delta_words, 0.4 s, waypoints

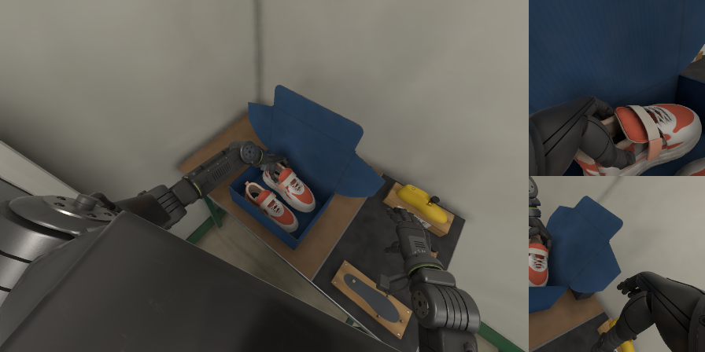R 310 535 178, 8 89 45, 16 -46 87, 81, tips 13 -10 103, 18 89 104, 3 90 105, -11 90 102, -24 88 86. L 61 680 439, 32 91 -28, -68 1 -73, 56, tips 12 -8 105, 17 -76 107, 3 -76 105, -11 -76 102, -24 -76 91. Base. Head 25 57. Camera 790, 0 84 54, 100 0 0

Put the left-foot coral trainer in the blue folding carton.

R right 0t500500500 L down 43 tipaway 0 close 15t500479497i500503501m501508499r501505500l500500500 B500500500
